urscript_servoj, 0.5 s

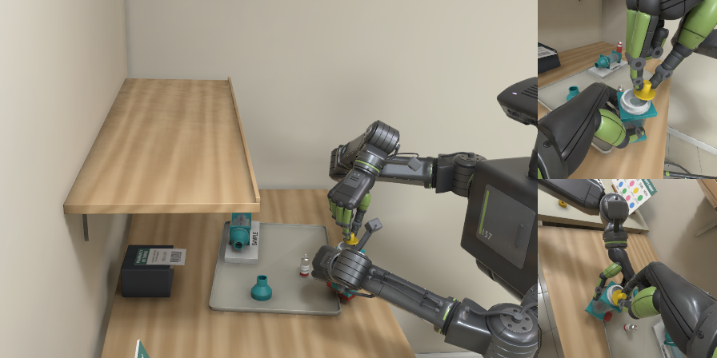R joints 85 34 -53 116 -108 99 -135, 445 -82 1002, 0 -1 -100, 89 47 -1, 1, tips 17 36 124, 18 59 126, 6 45 63, -10 43 56, -22 42 51. L joints 77 21 -74 76 126 -62 -4, 453 -74 914, -62 -41 -67, -49 87 -8, 39, tips 25 -18 124, 20 -73 126, 4 -70 125, -12 -60 120, -27 -66 110. Torso joints 294. Base. Camera 1017 971 1597, -31 -87 -37, -95 32 4
servoj([1.4817, 0.5958, -0.9337, 2.0191, -1.8928, 1.7192, -2.3616]) # right
rq_move(251) # right
set_thumb([0.017, 0.036, 0.124]) # right
set_index([0.018, 0.059, 0.126]) # right
set_middle([0.006, 0.045, 0.063]) # right
set_ring([-0.010, 0.043, 0.056]) # right
set_little([-0.022, 0.042, 0.051]) # right
servoj([1.3445, 0.3715, -1.2867, 1.3227, 2.2057, -1.0835, -0.0659]) # left
rq_move(151) # left
set_thumb([0.025, -0.018, 0.124]) # left
set_index([0.020, -0.073, 0.126]) # left
set_middle([0.004, -0.070, 0.125]) # left
set_ring([-0.012, -0.060, 0.120]) # left
set_little([-0.027, -0.066, 0.110]) # left
set_torso([0.294])
set_base([0.000, 0.000, 0.0000])

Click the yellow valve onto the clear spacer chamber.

servoj([1.6060, 0.5906, -0.9497, 1.8833, -1.8021, 1.7019, -2.4527]) # right
rq_move(255) # right
set_thumb([0.020, 0.053, 0.118]) # right
set_index([0.019, 0.041, 0.118]) # right
set_little([-0.021, 0.041, 0.051]) # right
servoj([1.4284, 0.3023, -1.2837, 1.2020, 2.2259, -1.1668, -0.1073]) # left
rq_move(189) # left
set_thumb([0.020, -0.068, 0.103]) # left
set_index([0.020, -0.043, 0.115]) # left
set_middle([0.005, -0.054, 0.118]) # left
set_ring([-0.012, -0.058, 0.119]) # left
set_base([0.000, 0.000, 0.0002])
